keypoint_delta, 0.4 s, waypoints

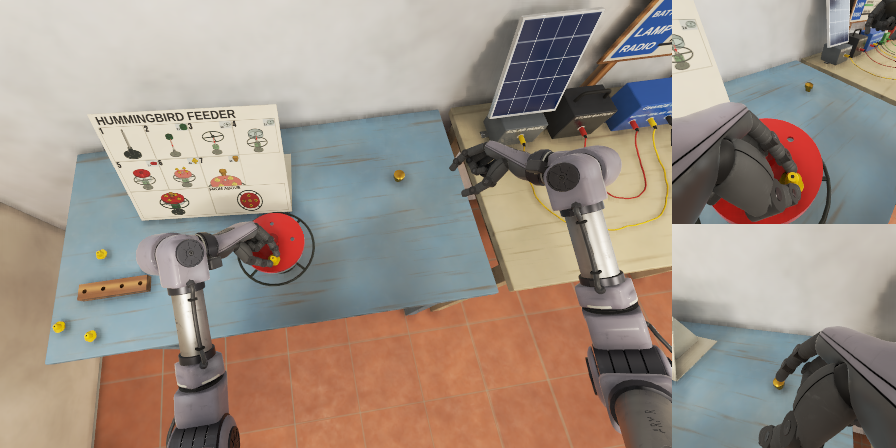R 275 627 349, -60 78 -17, -15 11 98, 32, tips 15 14 125, 23 78 126, 5 44 74, -11 40 66, -27 38 59. L -144 703 196, 55 78 -28, -33 -11 -94, 3, tips 15 -32 124, 21 -56 126, 5 -45 62, -12 -43 56, -28 -40 51. Base. Camera 855, 0 93 36, 100 0 0

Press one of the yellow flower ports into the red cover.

R500500500t500499500i500500500m500500500r500501500l500500500 L492486503498500496501501504t500502500i500498500m500500500r500500500l500500500 B500500500
